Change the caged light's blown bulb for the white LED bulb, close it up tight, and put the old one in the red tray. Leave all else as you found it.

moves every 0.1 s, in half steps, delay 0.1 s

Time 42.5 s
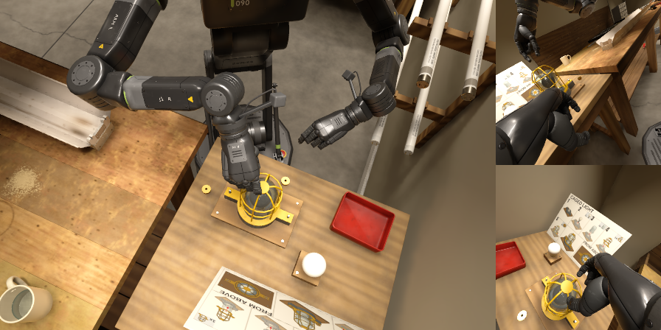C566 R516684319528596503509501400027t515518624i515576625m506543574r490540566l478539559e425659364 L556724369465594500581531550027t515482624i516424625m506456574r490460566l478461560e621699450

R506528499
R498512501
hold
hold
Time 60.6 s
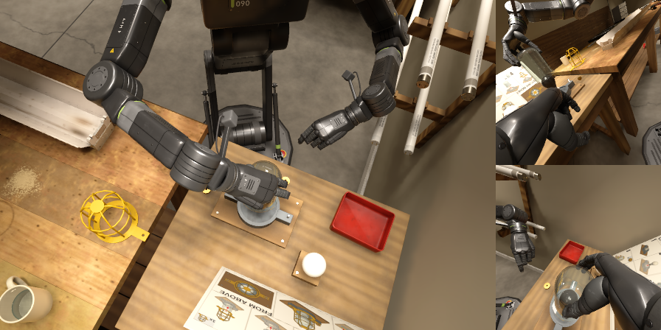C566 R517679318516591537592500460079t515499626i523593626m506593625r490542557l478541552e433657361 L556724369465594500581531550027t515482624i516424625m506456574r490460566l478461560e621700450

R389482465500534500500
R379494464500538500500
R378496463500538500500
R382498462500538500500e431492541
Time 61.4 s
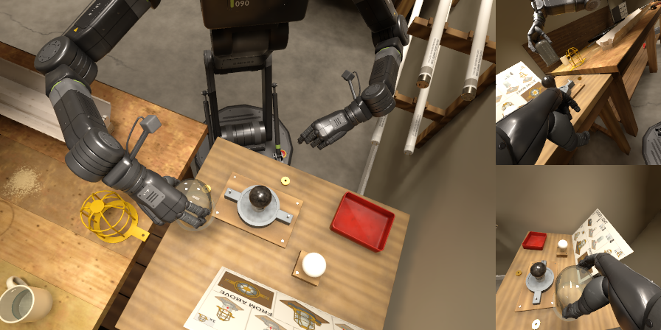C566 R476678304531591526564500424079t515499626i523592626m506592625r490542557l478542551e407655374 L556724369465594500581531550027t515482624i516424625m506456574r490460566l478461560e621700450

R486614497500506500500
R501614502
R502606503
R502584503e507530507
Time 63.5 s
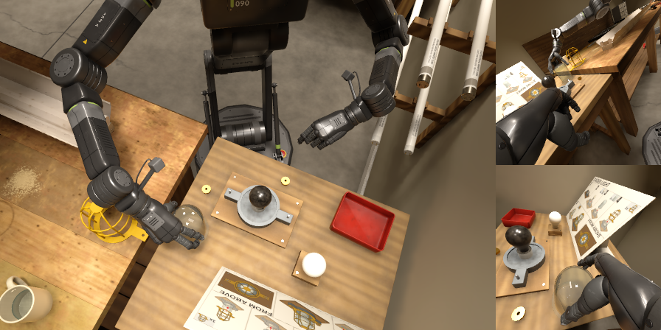C566 R471716302533591524560500420096t515490624i524604625m506606625r490541560l478540554e408669379 L556724369465594500581531550027t515482624i516424625m506456574r490460566l478461560e621700450

Rr500500504l501499503
Rt500499500r500500502
Rr500500502l500500502
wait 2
Ri500502499
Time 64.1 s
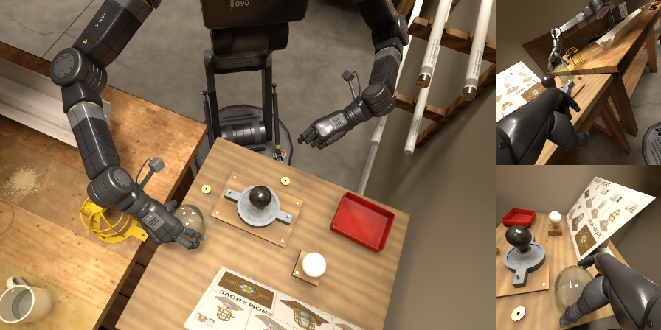C566 R471716302533591524560500420096t515488623i524604625m506606625r490540566l479539559e408669379 L556724369465594500581531550027t515482624i516424625m506456574r490460566l478461560e621700450

Rl500500501
R502498503
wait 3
R501474502
R501448502
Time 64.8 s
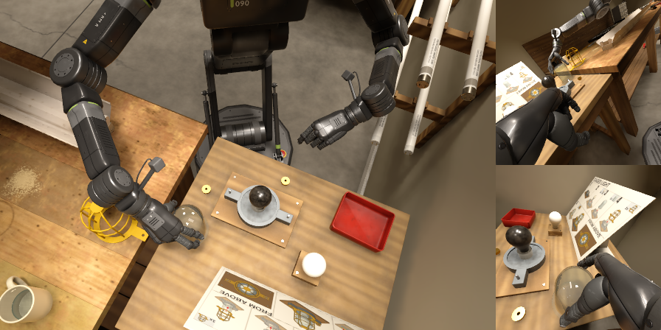C566 R471716302533591524560500420096t515488623i523601626m506606625r490540566l478539560e408669379 L556724369465594500581531550027t515482624i516424625m506456574r490460566l478461560e621700450

R501418502
R502408503
R510400505502508503500
R523410511504518507500
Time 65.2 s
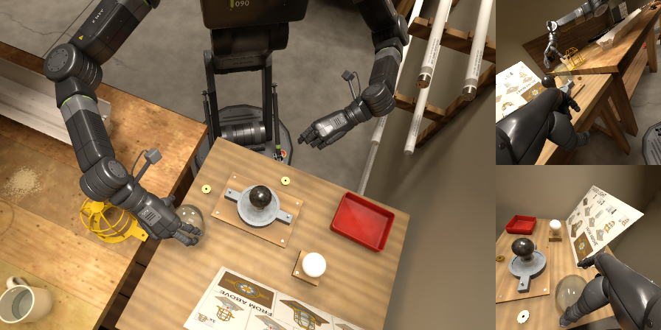C566 R471703302533591524560500420096t515488623i523601626m506606625r490540566l478539560e406665378 L556724369465594500581531550027t515482624i516424625m506456574r490460566l478461560e621700450

R553444521508538514500
R576480531514556519500
R595500535518570524500
R602504535518576524500
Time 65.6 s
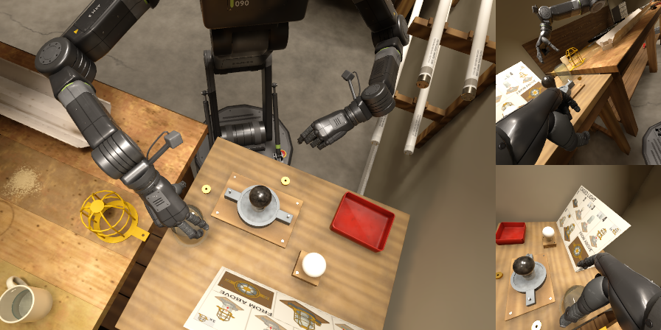C566 R480692305530593522540509409096t515488623i523601626m506606625r490540566l478539560e406659376 L555724369465594500581531550027t515482624i516424625m506456574r490460566l478461560e621700450

R608504537517582527500
R611506539518586529500
R614506540519588531500
R612510541521588530500e674482443
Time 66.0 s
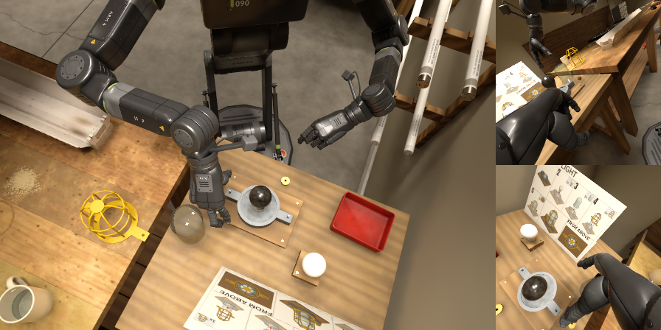C566 R500693312524595519486523404096t515488623i523601626m506606625r490540566l478539560e423657365 L556724369465594500581531550027t515482624i516424625m506456574r490460566l478461560e621700450

R598516536518576524500e657470461
R561530523511548517500e602478482
R526534512505524508500e551494494
R503524505
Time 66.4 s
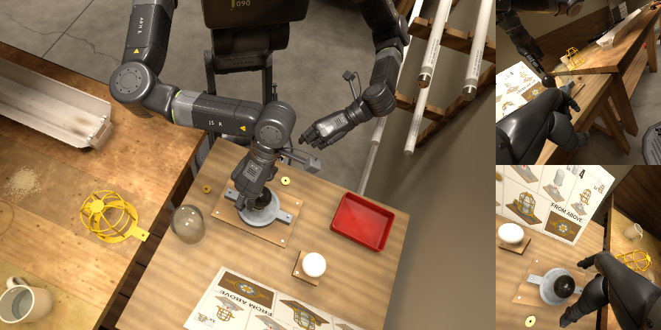C566 R518697318518597519439526425096t515488623i523601626m506606625r490540566l478539560e451653357 L556725369465594500581531550027t515482624i516424625m506456574r490460566l478461560e621700450

hold
R497500502500500500500
hold
Rt500503501i500501500m500498500
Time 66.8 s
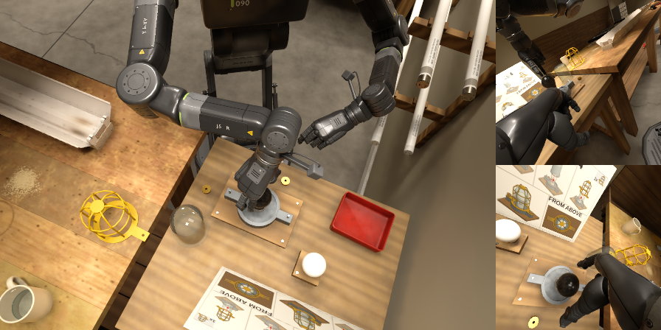C566 R519700319517597519436526428096t515488623i523601626m506606625r490540566l478539560e453654357 L556724369465594499581531550027t515482624i516424625m506456574r490460566l478461560e621700450

R498510501t500509502i500496500m500493500
R497524502t500513501i500491500m500488500
R497540502t500512500i500490499m500488500
R497546502t500502500i500501500m500499500
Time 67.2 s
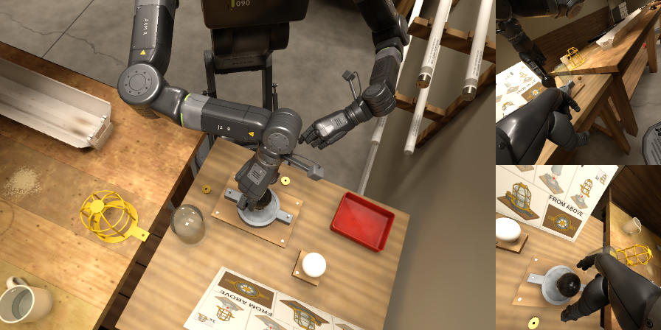C566 R519702319517597519436526428086t515497625i523596626m506599625r490540566l478539560e453655357 L556724369465594499581531550027t515482624i516424625m506456574r490460566l478461560e621700450

R497542499t499500500i501501500m500499500
R497536502t500503500i500499500m500499500
R498520501t500514500i500492500m500492500r500500498l501501498
R497508502500500500500t501522499i499489500m500489499r500500497l501500497
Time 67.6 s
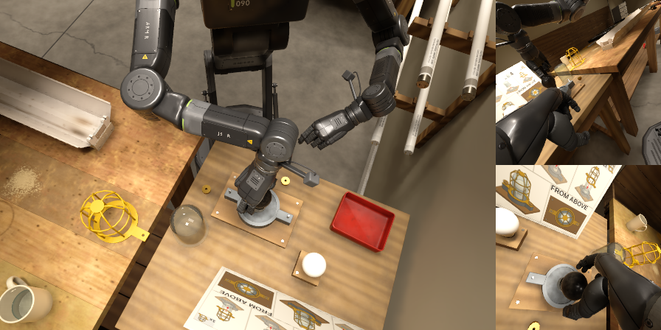C566 R519711319517597519436526428077t515501625i524593626m506594625r490540566l478539560e453659358 L556724369465594500581531550027t515482624i516424625m506456574r490460566l478461560e621700450

Rt500498500i500499500m500499500r500500501l500500501
Rt500490499r500500502l500500502
Rt499488499
Rt500495500
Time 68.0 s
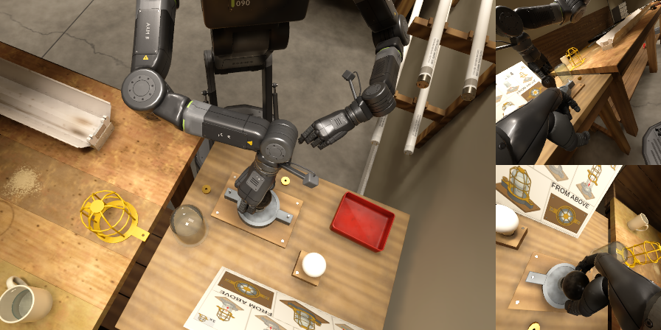C566 R519712319517597520436526428067t515507625i523588626m506589625r490540566l479539559e453660358 L556724369465594499581531550027t515482624i516424625m506456574r490460566l478461560e621700450

Rt500499500
R497498502t500501500
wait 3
Rt500505500i500498500m500496500
Rt500506500i500497500m500495500
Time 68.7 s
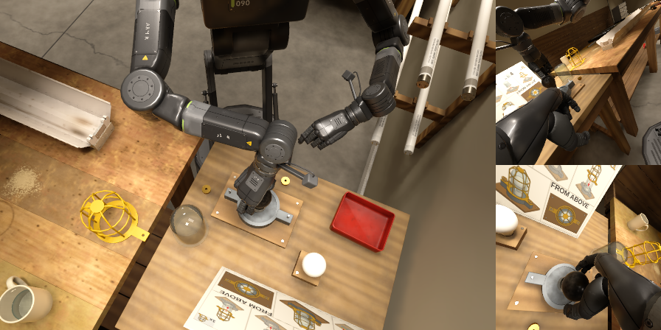C566 R518712319517597519436526428072t515503624i523590626m506590625r490540566l479539560e453660358 L556724369465594500581531550027t515482624i516424625m506456574r490460566l478461560e621700450

Rt500506500m500495500
Rt500505500i500497500m500495500
Rt500505500i500497500m500495500
Rt500505500i500497500m500495500
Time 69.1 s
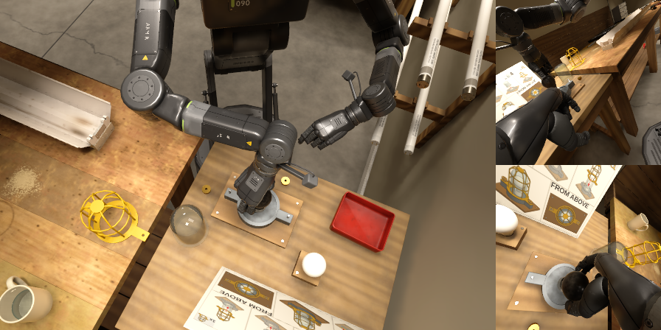C566 R518712319517597520436526428059t515510624i523586626m506583625r490540566l479539560e453660358 L556724369465594500581531550027t515482624i516424625m506456574r490460566l478461560e621700450

Rt500499500i500497500m500495500
Rt500499500i500496500m501500500
hold
Ri500496499
Rt500502500i500499499m500499499
Rt500509500i500497500m499495499r500500498l500500499
Rt501516499i500493500m499492499r500500497l501500497
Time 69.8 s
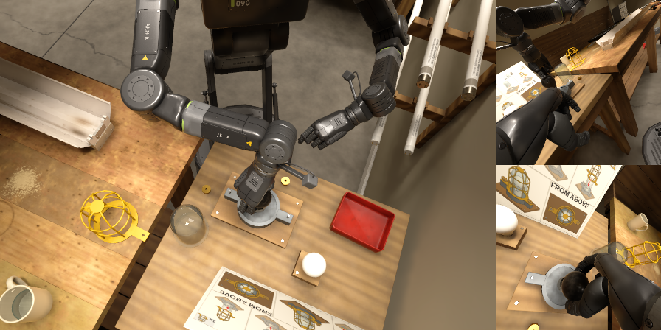C566 R518712318517597520436526428056t515511624i523581625m507581625r490540566l479539560e453660358 L556724369465594500581531550027t515482624i516424625m506456574r490460566l478461560e621700450

Rt501518498i499491499m500491498r500500497
R498498501500494500500r500500497l501501497
R498498501500476500500t501518498i499490499m500490498r500500497
R500498500500452500500r500500497l500500498
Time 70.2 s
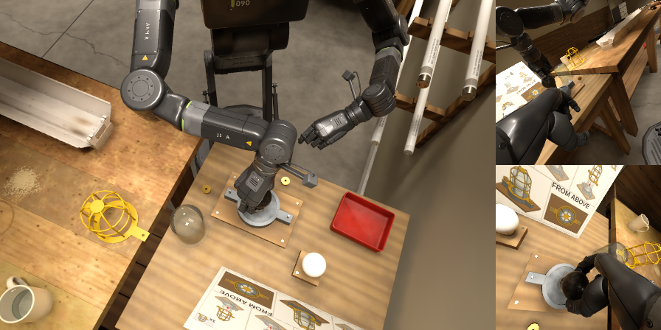C566 R518712319516597520438526426052t516513624i523580625m506580625r490540562l479540556e453660358 L556724369465594500581531550027t515482624i516424625m506456574r490460566l478461560e621700450

R500496500500426500500r500500497l500500498e464484499
R503496501500410500500
R503498501499400498500t498518497m500492498r500501497l500501498
R504498502499400498500
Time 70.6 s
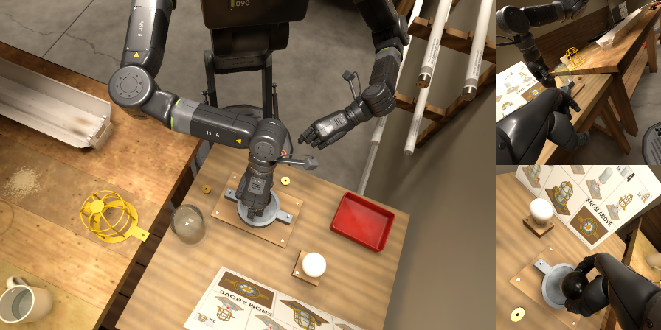C566 R518712318504596526481526405052t516513625i523580625m506579625r490540559l479540554e447658358 L556724369465594500581531550027t515482624i516424625m506456574r490460566l478461560e621700450

R502498503499398498500e464490503
R502496503500400500500r500501498l500501498
R500498504500400500500
R500498504500400500500
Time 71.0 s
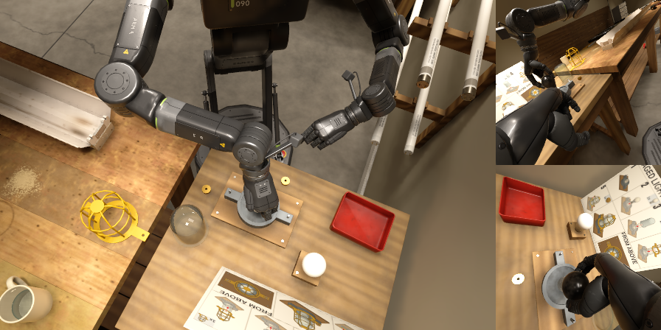C566 R519712318487596523545526415052t514513624i523580625m506580625r490541557l478541551e441656359 L556724369465594500581531550027t515482624i516424625m506456574r490460566l478461560e621700450

R501498506500400500500m500491498r499502499
R501498506500398500500
R500498507500398500500
R497498507499400498500
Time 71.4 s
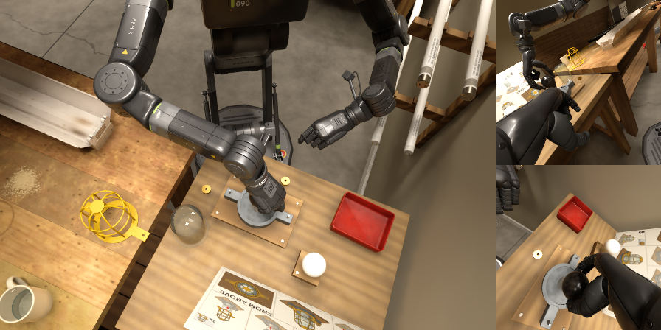C566 R519712319475596510589527462052t514513624i523580625m506580625r490543556l478542551e440657359 L556724369465594499581531550027t515482624i516424625m506456574r490460566l478461560e621700450

R497498507500400500500e532498494
R497498507500398500500
R497498507500398500500
R497498507500400500500
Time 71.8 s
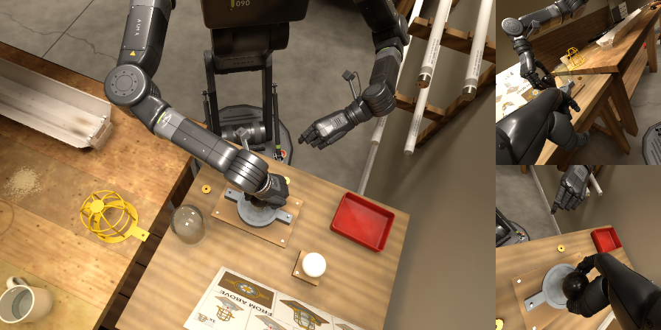C566 R519712319475597493593526526052t514513624i523580625m506580625r490543556l478542551e446657358 L556724369465594499581531550027t515482624i516424625m506456574r490460566l478461560e621699450

R494498506500398500500t503518498
R494498506500400500500
R493498504500400500500e553480495
R493498504500400500500
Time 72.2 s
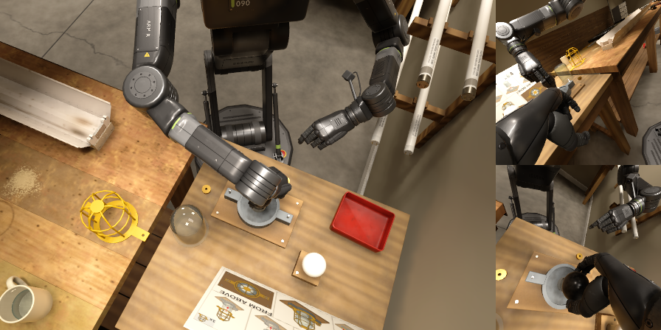C566 R519712319485597479556526579052t514512624i523579625m506579625r490543556l478542551e455656357 L556724369465594500581531550027t515482624i516424625m506456574r490460566l478461560e621699450

R492496503500398500500
R492498503500406500500
R494498501500424500500
R494498501500448500500
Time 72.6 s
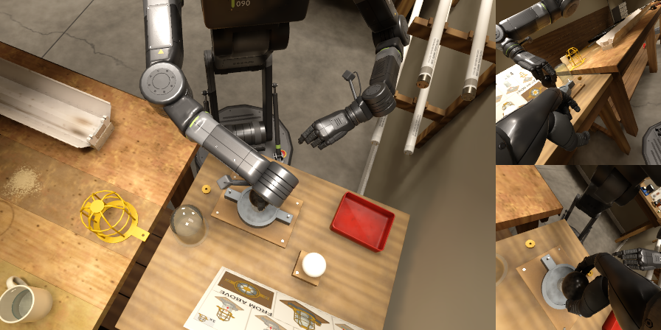C566 R519711319502597474497526597052t515512624i523579625m506579625r490543556l478542551e464653357 L556724369465594500581531550027t515482624i516424625m506456574r490460566l478461560e621700450

R497498502500474500500
hold
hold
R497498502500500500500t501516498i499492499m501493499
Rt500507500i500497500m500497500
